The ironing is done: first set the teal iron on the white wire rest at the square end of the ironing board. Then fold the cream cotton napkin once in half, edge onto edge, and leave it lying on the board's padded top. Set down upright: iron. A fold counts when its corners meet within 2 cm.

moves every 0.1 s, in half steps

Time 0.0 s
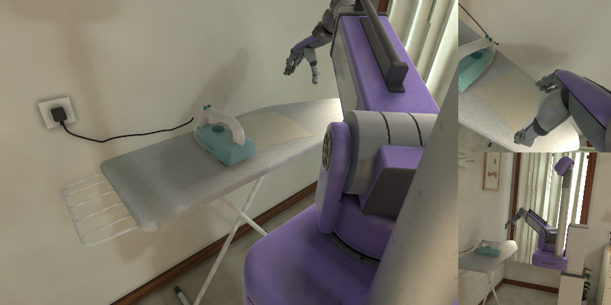C531 R555565474500600500439500579093t515490622i521603619m504605623r487605619l472601598e571522430

hold
R490500500500506500500t500504500i500497501m500496500r500496500l500498501
R476504503500514503500t500507500i500494502m500493500r500493500l500495503
R461508504500524503500t500510500i500491503m500490500r500490500l500493504
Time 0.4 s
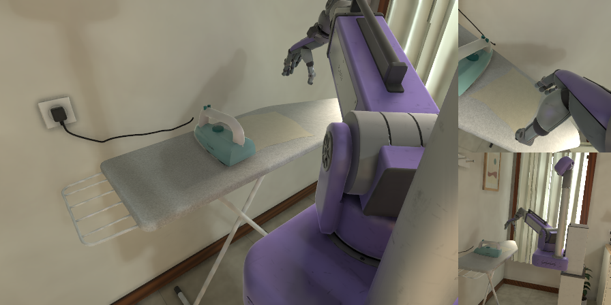C531 R552566475499600500445499583089t515496622i521599620m504600623r488600620l472598600e569522430

R449512506500532503500t500510500i500490503m500489500r500490500l500494503
R442512506502536504500t500511500i500489502m500489500r500490500l501493503
R441514505501538506500t500511500i500489501m500489500r500489500l501492503
R440514502501538506500t500504500i500499500m500499500r500495500
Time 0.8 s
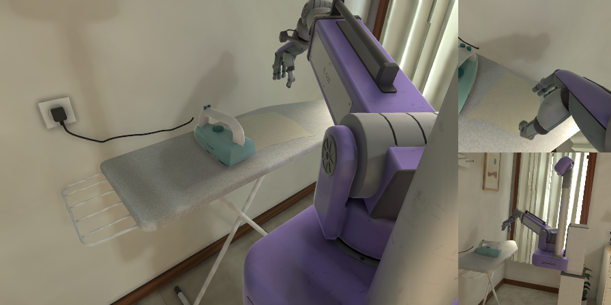C531 R540569476496600500468498595063t515508622i521586623m504586623r488587620l472589604e556525426

R438514501501538506500t500509500i500496501m500498500r500495500l500495502
R440514499501538506500t500496500i500497500m500498500r500499500l500499500
R441512498501538506500t500498500m500495500r500497500l500498501
R442512496502538504500t500500499
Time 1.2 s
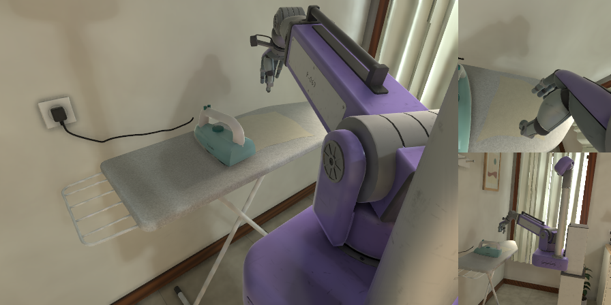C531 R527572476493600503495497600060t515508622i521583623m504584623r488584620l472586605e541528423

R443514494502536504500t500504500
R442514492501538506500t500506500i500497500m500498500
R442514492501538506500t501516498i500491500m500495499
R442514489501538506500t500501500i500501500m500500499
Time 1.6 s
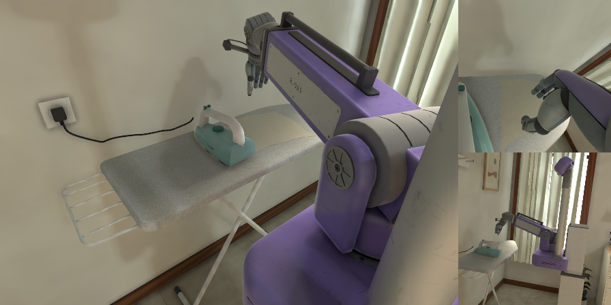C531 R515575475491599506522496597044t516519621i521577623m504580623r488583620l472585606e526531421

R443514487501538506500i500503500m500501500
R444514486501538506500
R445514484501538506500
R447514482498538506500
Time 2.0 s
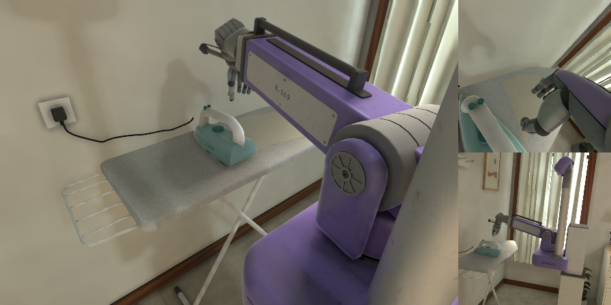C531 R503578472490599509548497587054t515513622i521582623m504582623r488583620l472585606e511534419

R445512481498538506500t500499500
R448512481499536504500
R450512480501536506500
R458512480501530506500
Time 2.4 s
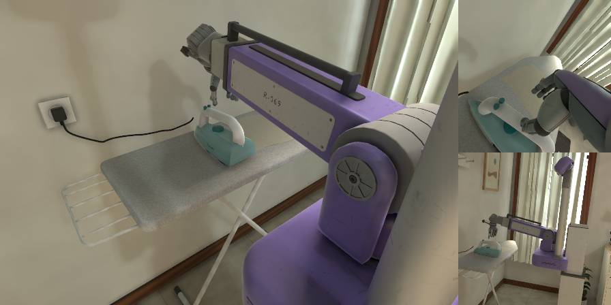C531 R492581468489599513570499572055t515513622i521582623m504582623r488583620l472585606e496535418

R465508483500524503500
R480504491499516502500
R491502496
hold
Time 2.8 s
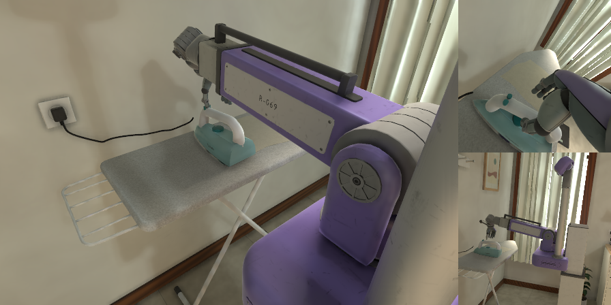C531 R488582466489598513576500565055t515513622i521582623m504582623r488583620l472585606e489536418

hold
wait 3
R504498501
hold
hold
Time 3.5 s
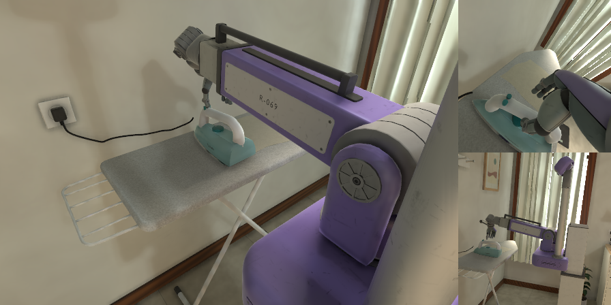C531 R488582466489598513576500565055t515513622i521582623m504582623r488583620l472585606e490536418

hold
R499530502t500502500i500497500m500498500r500498500l500498500
R496560502i500499500m500499500r500496500l500496501
R495570504t501510499i500495500m500497500l500496501
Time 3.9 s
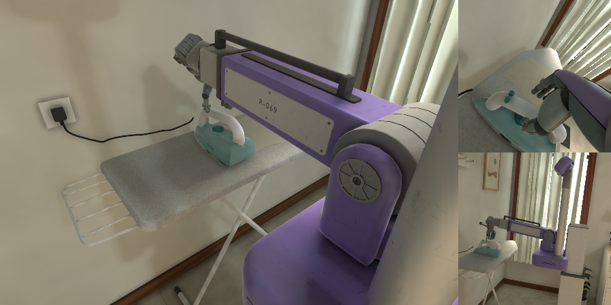C531 R487588466489599513576500565052t515514622i521580623m504581623r488581620l472583606e489541419

R495560504t500501500i500498500m500499500r500499500l500503499
R499536502t500500499i500499500r500499500l500502500
Rt500508499i500494500m500497500l500499500
Rt500498500i500499500m500499500l500499500
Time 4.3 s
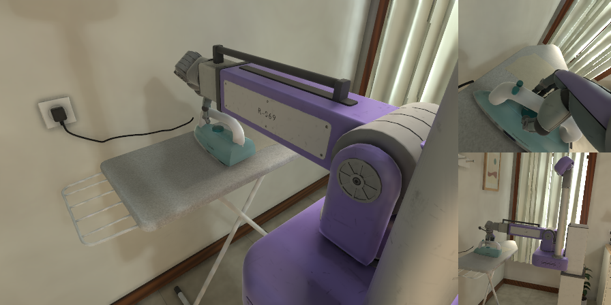C531 R487597467489598513576500565045t515518621i521577623m504579623r488579620l472583606e489548419

Rt500499500i500499500m500499500l500497501
Rt500496501i500498500m500498500r500498500l500501500
Rt500502500i500495500m500495500r500495500l500499500
Rt500503500i500495500m500495500r500495500l500496501
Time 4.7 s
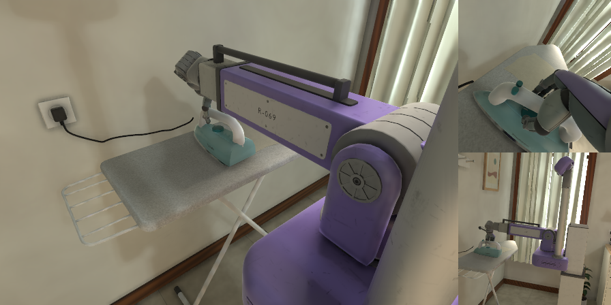C531 R487597467489598513576500565043t515518622i521574623m504576623r488577620l472582606e489548419

Rt500505500i500495500m500495500r500494500l500497501
Ri500495500m500495500r500494500
Rt500504500i500495500m500495500r500494500l500497500
Rt500504500i500494500m500495500r500494500l500495501
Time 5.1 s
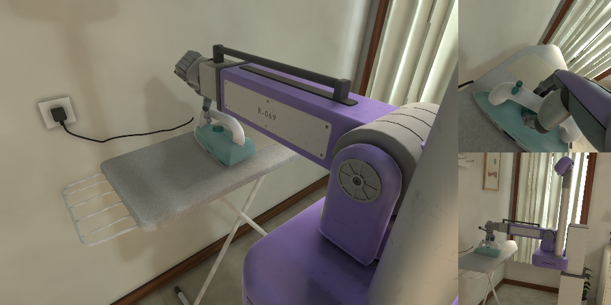C531 R487597467489598513576500565031t515522622i521567623m504570623r488569620l472578607e489548419

Rt500504500i500494500m500495500r500494500l500495501
Rt500504500i500499500m500495500r500494500l500494500
Rt500504500m500495500r500494500
Rt500504500m500495500r500494500l500496500
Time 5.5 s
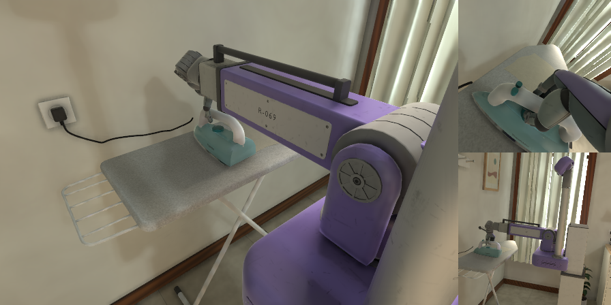C531 R487597467489598513576500565023t515527622i521566623m504563623r488562620l472570608e489548419

Rt500505500m500495500r500494500l500494500
Rt500505500m500495500r500499499l500494500
Rt499500500m500495500l501495500
Rt500507498i500493499m500498499r500496499l501500500
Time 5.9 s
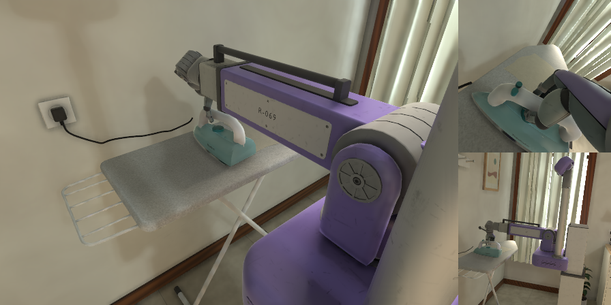C531 R487597467489598513576500565018t515529623i521566623m504559624r487561620l472566608e489548419

Rt502520492i499486497m500496497r500496499l501499500
Rt504531486i499481495m500492496r501495498l500498500
Rt505533484i499481495m500492496r501494498
R500496497t505533484i499481494m501492496l500497500
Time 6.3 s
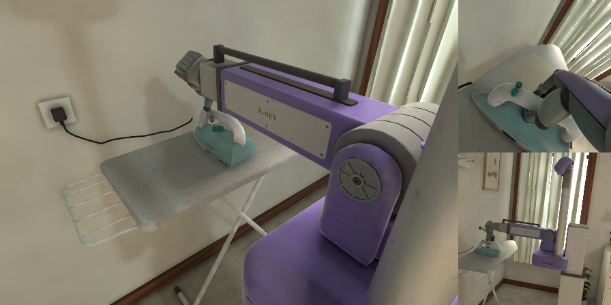C531 R487597467489599513576500565013t515531622i521562623m504557622r488558619l472565608e489548419

R498484499m501493497r500497499l500496500
R500470500r500496499
R503456500l500496500
R504454498
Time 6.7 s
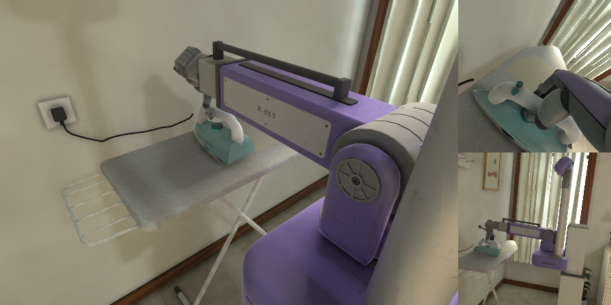C531 R486593467489598513576500565013t516531622i520562623m504557622r487557619l471563608e489545419

R504458498t504534483l501495499
hold
hold
Rl501500500
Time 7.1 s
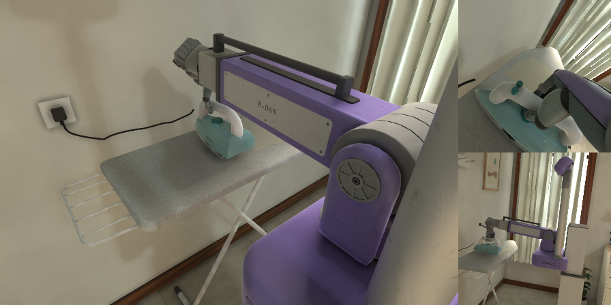C531 R487589467489598513576500565013t516531622i520562623m504556622r487556619l472561608e489542419

hold
R499490494
R485490483
R467492470
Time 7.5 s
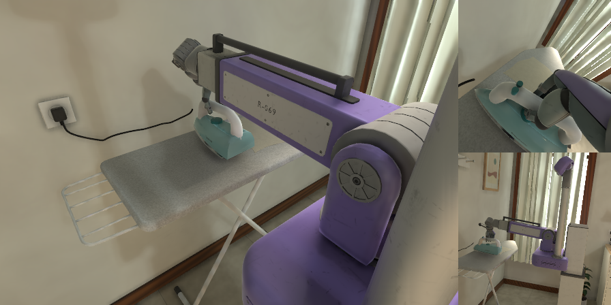C531 R485589466489598513576500565013t516531622i520562623m504556622r487557619l472562608e488542418

R449492455
R437492444
R430490436
R426492434
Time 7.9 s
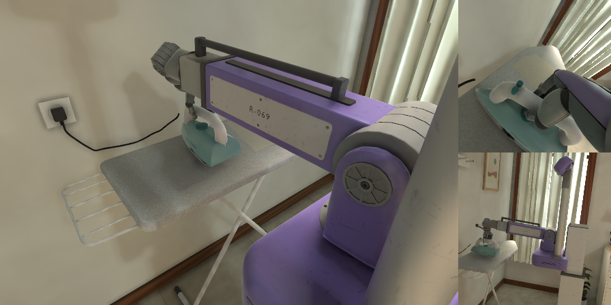C531 R473589455489598514576499565013t516531622i520562623m504556622r487557619l472562608e477542409

R426492434
R425492436
R425490436t502534483m500494497r500498500l500498500
R426490434
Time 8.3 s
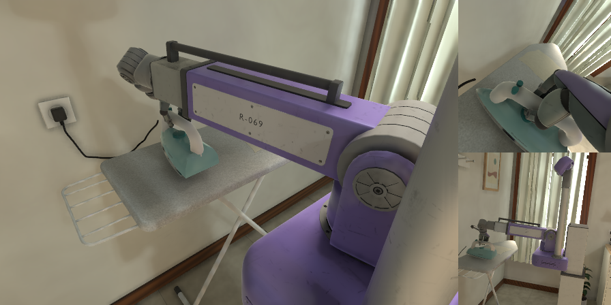C531 R456589442489598514576499565013t516531622i520562623m504556622r487556619l472562608e463542399

R428490435
R426490434r501497499l500496500
R426492434
R427492437
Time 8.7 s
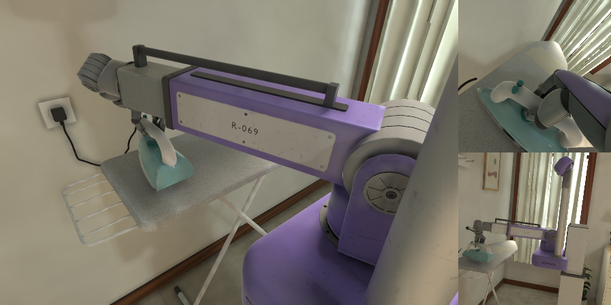C531 R440589428489598514576499565013t516531622i520562623m504556622r488556620l471560608e449542388

R427490437
R426490434
R428490435499500502500
R428490435t500534483l502497500
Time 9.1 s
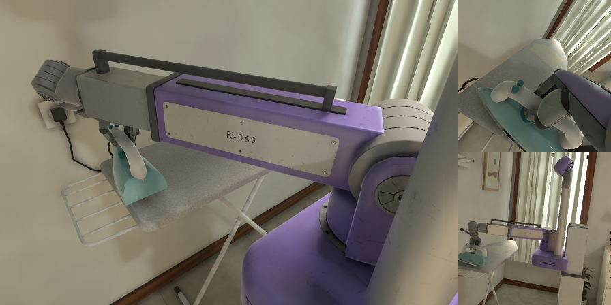C531 R424589415489598514576499564014t517531622i520562623m504556622r488555619l471559608e434542378

R428490435
R427492437497500500500
R430502439
R438512445
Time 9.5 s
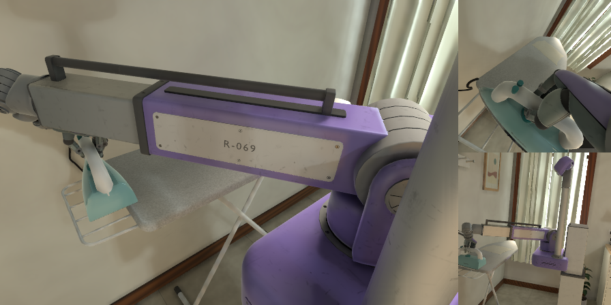C531 R408590402490599514577499564013t517531622i520562623m504556622r488555619l472558608e419542367

R464528465m501495498r500499500l501499500
R486538485
R501534498
R504520501
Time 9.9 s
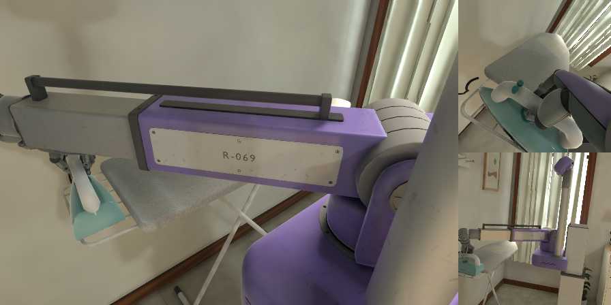C531 R403599397489599513577500564014t516531622i520562623m504556622r488556620l472559608e414550364

R506512499
R504508498
hold
R501500498t499533483i500480494
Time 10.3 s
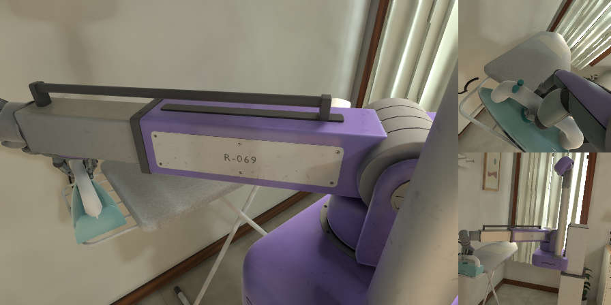C531 R403601397489599513577500564013t516532622i520563623m504556622r488556620l472559608e414552364

hold
hold
R498506499t499518493i501489497m500497499r500499500l501498500
Rt501500500i500499500m500499500r500499500l500499500
Rt501499500i499500500m500501500r500501500l500501500
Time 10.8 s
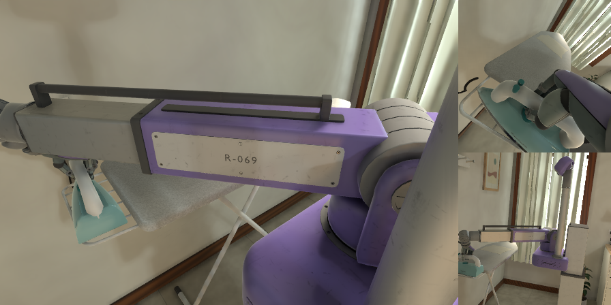C531 R403602397489599513577500564013t516532621i521564623m504556622r488556620l472560608e414553364

Rt501498500i499501500
Rm500502500r500502500l500502500
Rt500498500i500499500m500502500r500502500l501501500
Rt500495500i500503499m500505500r500505500l500504500
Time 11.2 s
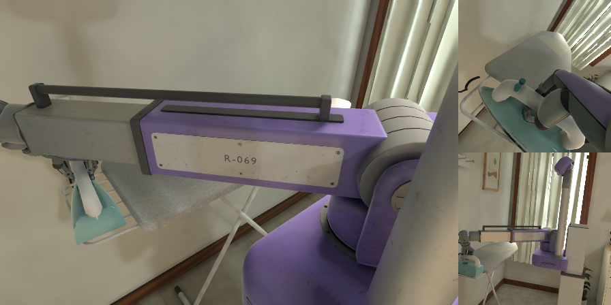C531 R403602397489599513577500564018t516530621i519568623m504558622r488558620l471563608e414553364

Rt499493500i501510499m500511500r500510500l501508500
Rt499491500i502513499m500512500r500513500l502515499
Rt499491500i502513498m500513500r500514499l501517498
Rt499490501i501508499m500513501l501510498
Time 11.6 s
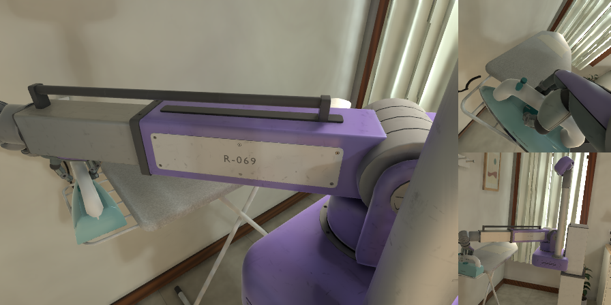C531 R403602397489599513577500564040t515521621i521581624m504571622r488572620l473577607e414553364

R504498501t500490500i500507499m500513500r500511500l500508498
Rt500493500i500503500r500510500
Ri500501500l500502500
Ri500498500
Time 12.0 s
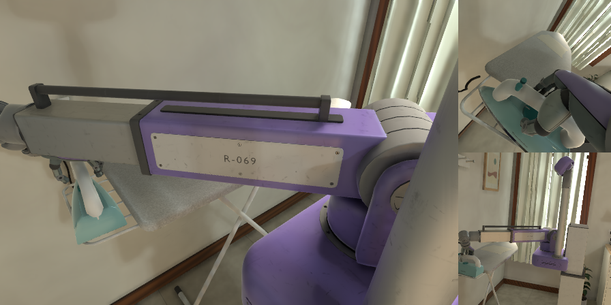C531 R403602397489599513577500564059t515512622i521586623m504584623r488584620l473585605e414553364

Rl500501500
Ri500498500
hold
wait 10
R504484498
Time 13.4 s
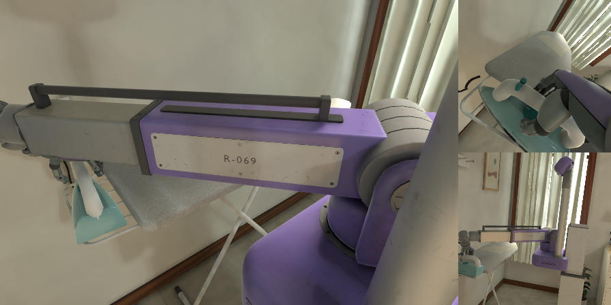C531 R403602397489599513577500564058t515512622i521584623m504584623r488585619l473586605e414553364

R506458495
R513430495
R522412496
R541420514499492502500
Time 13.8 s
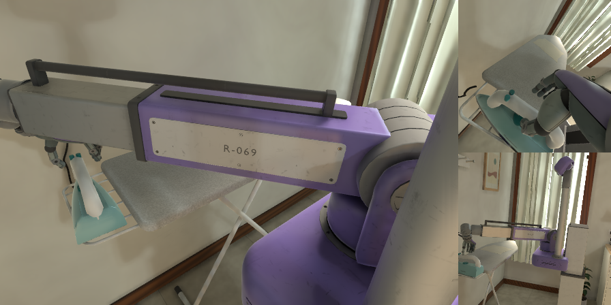C531 R406588396489599513576500565058t515511622i521584623m504584623r488585619l473586605e416542363

R565450540495480504500
R584476561491472506500
R590490567489472505500
R590492570491472503500
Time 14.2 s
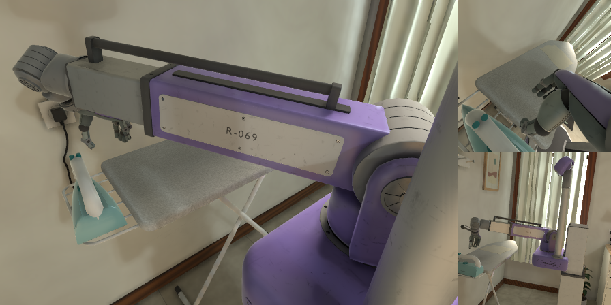C531 R422583408484599504563507578058t515511622i521584623m504584623r488585619l473586605e437535372

R587494571492472504500
R590496570492472504500
R590496567491472506500
R591496568491472506500
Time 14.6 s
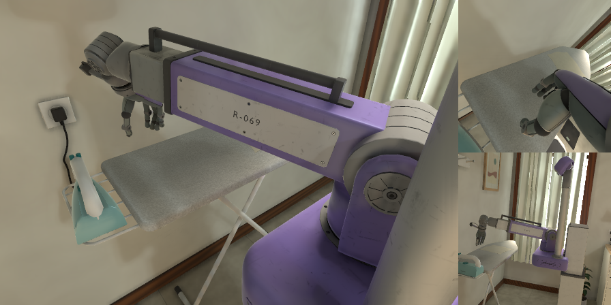C531 R440582422480598493545515588058t515511622i521584623m504584623r488585619l473586605e459533385

R591500566492472504500
R592502564492472504500
R595504564492472504500
R596506562492472504500
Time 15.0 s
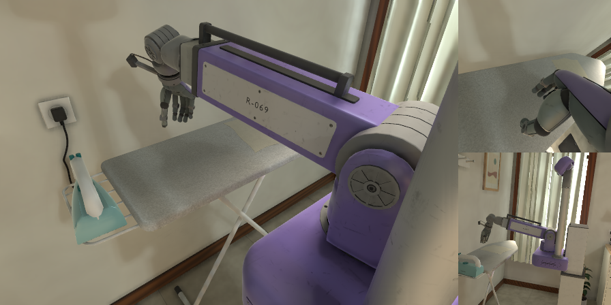C531 R459583435480596482525523594058t515511622i521584623m504584623r488585619l473586605e481533398

R595510559492474504500
R596512555492476504500
R597514553493476503500
R598516551493476503500
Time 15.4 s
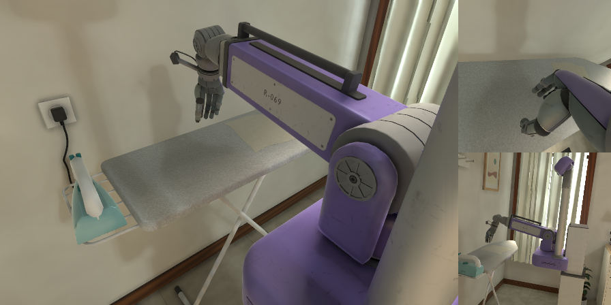C531 R479586446481594473507529596058t515511622i521584623m504584623r488585619l473586605e501535410

R598520549493476503500
R597522546493478503500
R598522544493478503500
R601524544492476504500
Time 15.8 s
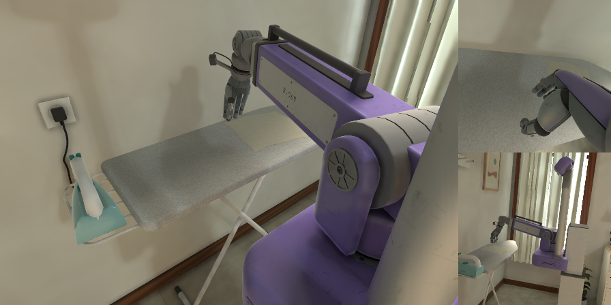C531 R499591456483592465490534594058t515511622i521584623m504584623r488585619l473586605e520538422

R600524543492476504500
R598528544493476503500
R593534541493476503500
R587546539492474501500
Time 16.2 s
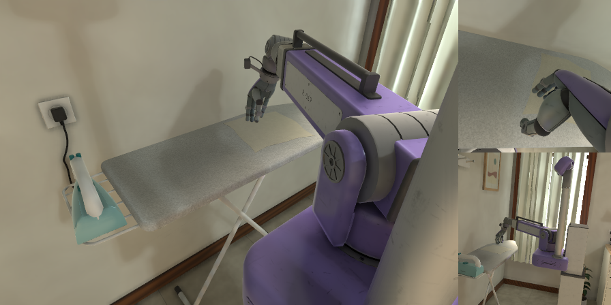C531 R520597464487589457473539588058t515511622i521584623m504584623r488585619l473586605e539543436

R576558534492476501500
R559560527493478503500
R545554519495482504500
R526536511497490500500
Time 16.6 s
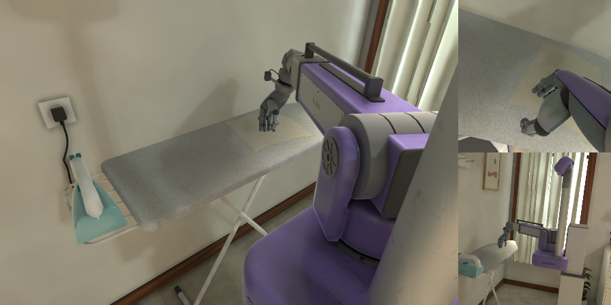C531 R531609469491587451459542581058t515511622i521584623m504584623r488585619l473586605e550553447

R512516504
hold
R500498497500500500500
R498498499
R500506500
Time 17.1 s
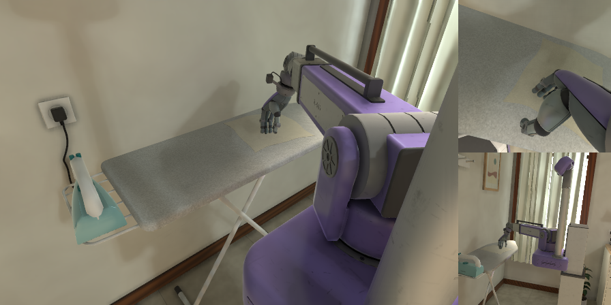C531 R532611470492587450459542581058t515511622i521584623m504584623r488585619l473586605e552555448

R499518502498500499500
R499528502496500499500
R499532502
R502528497497502500500
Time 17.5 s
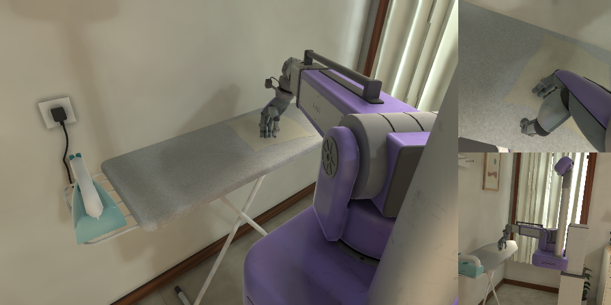C531 R532616470492585449459544580058t515511622i521584623m504584623r488585619l473586605e551560450

R505518489497502500500
R510510475498498499500
R516508460498492499500
R523508446497488500500r498498501
